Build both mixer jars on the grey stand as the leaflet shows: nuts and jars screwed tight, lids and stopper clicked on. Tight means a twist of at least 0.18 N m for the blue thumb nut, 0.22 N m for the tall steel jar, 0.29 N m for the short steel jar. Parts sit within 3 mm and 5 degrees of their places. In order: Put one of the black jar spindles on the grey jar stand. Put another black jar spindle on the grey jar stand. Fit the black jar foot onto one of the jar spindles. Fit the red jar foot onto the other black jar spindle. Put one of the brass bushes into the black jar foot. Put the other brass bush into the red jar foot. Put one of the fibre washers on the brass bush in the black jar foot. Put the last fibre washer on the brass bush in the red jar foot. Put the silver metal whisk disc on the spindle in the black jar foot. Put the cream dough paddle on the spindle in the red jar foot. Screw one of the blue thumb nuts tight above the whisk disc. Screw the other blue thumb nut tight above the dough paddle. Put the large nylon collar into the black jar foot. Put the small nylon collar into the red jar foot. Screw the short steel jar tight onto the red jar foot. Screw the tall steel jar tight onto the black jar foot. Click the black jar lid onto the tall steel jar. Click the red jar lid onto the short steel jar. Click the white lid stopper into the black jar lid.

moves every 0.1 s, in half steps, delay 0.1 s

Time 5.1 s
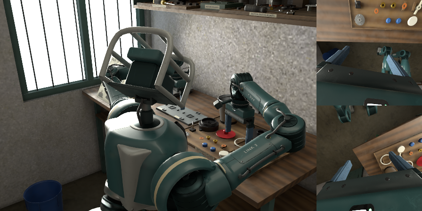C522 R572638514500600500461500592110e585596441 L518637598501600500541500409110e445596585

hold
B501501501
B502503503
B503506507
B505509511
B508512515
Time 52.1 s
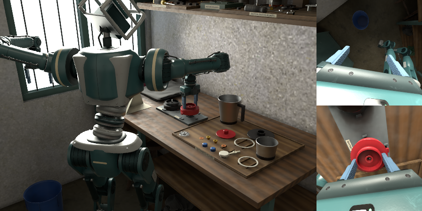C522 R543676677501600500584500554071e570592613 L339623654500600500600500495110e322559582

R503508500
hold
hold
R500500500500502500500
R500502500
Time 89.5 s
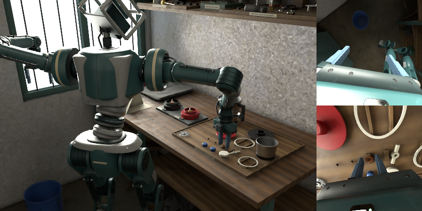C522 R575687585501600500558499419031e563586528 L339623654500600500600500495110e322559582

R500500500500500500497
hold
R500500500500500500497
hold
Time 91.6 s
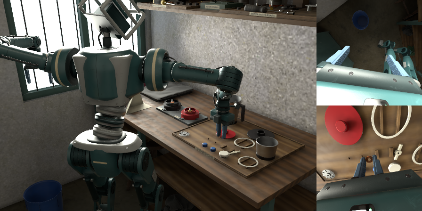C522 R572678594501600500565499424021e564586530 L339623654500600500600500495110e322559582

R466490597500482500500
R467490595500480500500
R467490595500480500500
R467488595500482500500
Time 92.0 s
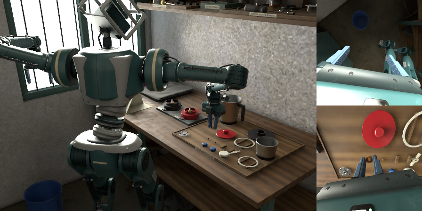C522 R564675618500600499576499435021e576590554 L339623654500600500600500495110e322559582

R467488595500482500500
R466488594500482500500
R466490597503482500500
R467490595503480500500e501496602
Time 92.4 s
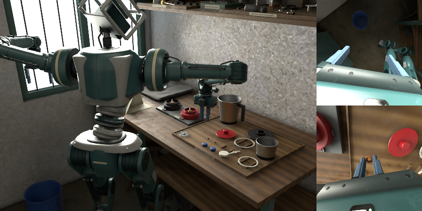C522 R556673638501600499584499446021e579591576 L339623654500600500600500495110e322559582

R467490595502480501500e492492603
R467488595500482500500e486496598
R466490594500482500500
R467492592500482500500
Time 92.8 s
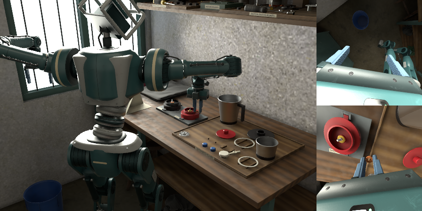C522 R549671659500600499591499458021e577590598 L339623654500600500600500495110e322559582

R471496585502484501500
R477508564503488500500
R485518542501492498500
R495514519
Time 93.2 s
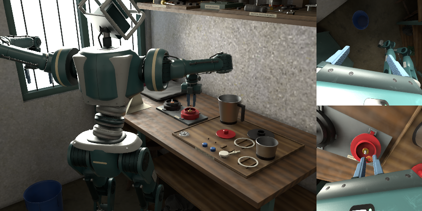C522 R544671675500600500595500468021e572592609 L339623654500600500600500495110e322559582

hold
R500500500
hold
R500502500
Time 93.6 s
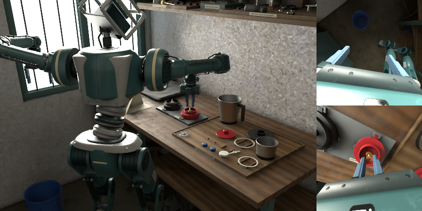C522 R543672677501600500595499469021e571593612 L339623654500600500600500495110e322559582

R500504500
R502508501
R502510501
R500510500
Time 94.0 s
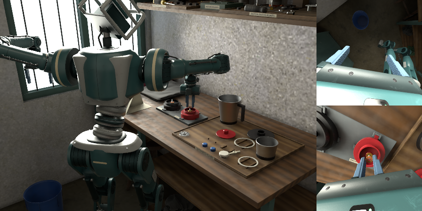C522 R543674677501600500595499469021e570593612 L339623654500600500600500495110e322559582

R500510500
R500510500
R500512500
R500512500500498500500
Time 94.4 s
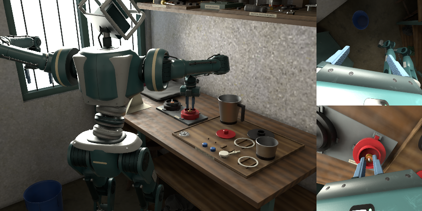C522 R543676677501600500595499469021e570594613 L339623654500600500600500495110e322559582

R501510498500484500500
R500510500500470500500
R500508500500464500500
R500506500500464500500
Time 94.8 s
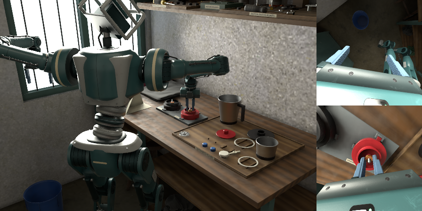C522 R543678677501600500599499487021e570595613 L339623654500600500600500495110e322559582

R500504500500464500500
R500502500500466500500
R500502500500478500500
hold
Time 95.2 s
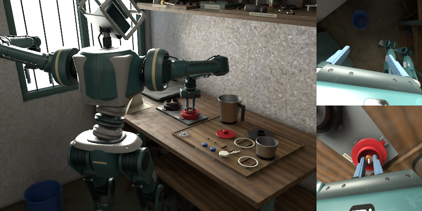C522 R543679677501600500599499510021e570595613 L339623654500600500600500495110e322559582

hold
R500502500500500500509
hold
hold
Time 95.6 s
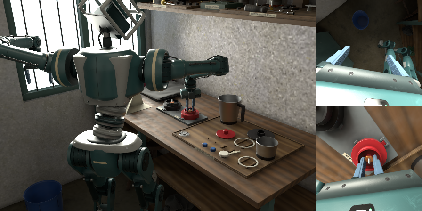C522 R543679677501600500599499511031e570596613 L339623654500600500600500495110e322559582

hold
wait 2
R500486500
R498474496500496500536
R493468471500476500500
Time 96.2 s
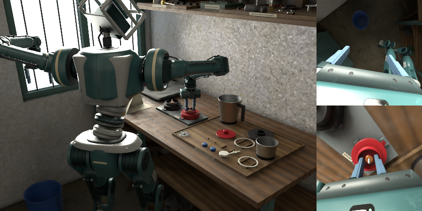C522 R543677677501600500599499511031e570594613 L339623654500600500600500495110e322559582

R489472441500452500500e522478458
R484488416500438500500e527484439
R478504401499432502500e527496431
R478514395499430502500e523500428
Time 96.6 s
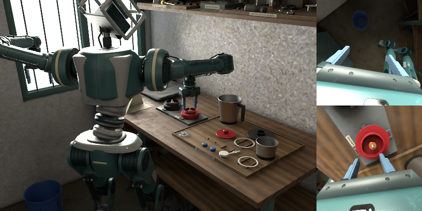C522 R540673663501600500589499546066e576592601 L339623654500600500600500495110e322559582

R478514395500430500500e518500432
R478512395500432500500e514502431
R477512397497432500500e511502434
R478516398497432500500e507502435
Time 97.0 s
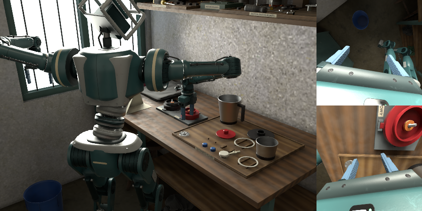C522 R535676641501600501554499584066e579592585 L339623654500600500600500495110e322559582

R479522407499436502500
R485530430499448502500
R491534458500462500500
R497524482500480500500
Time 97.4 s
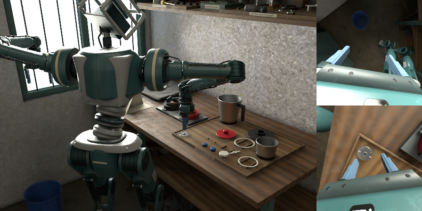C522 R532681623501600500513500599066e579593576 L339623654500600500600500495110e322559582

hold
R500500500
R500500500498500499500
hold
